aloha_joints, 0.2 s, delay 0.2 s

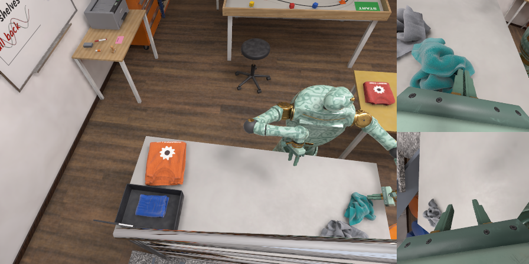R joints 124 47 -83 131 -130 118 106, 445 -169 274, 45 -1 -89, -78 -49 -39, 44. L joints 55 57 -37 71 153 -109 -50, 528 343 80, 0 -80 -60, -100 -1 1, 2. Torso joints 243. Base. Camera 1206 -483 1766, -50 -18 -85, -19 98 -9
[0.967, 0.997, -0.638, 1.245, 2.668, -1.909, -0.878, 0.02, 2.169, 0.817, -1.446, 2.293, -2.263, 2.054, 1.845, 0.40, 0.243, 0.000, 0.000, 0.000]

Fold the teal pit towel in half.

[1.046, 1.047, -0.651, 1.348, 2.672, -1.917, -0.737, 0.00, 2.209, 0.793, -1.507, 2.321, -2.318, 2.016, 1.678, 0.40, 0.243, 0.000, 0.000, 0.000]
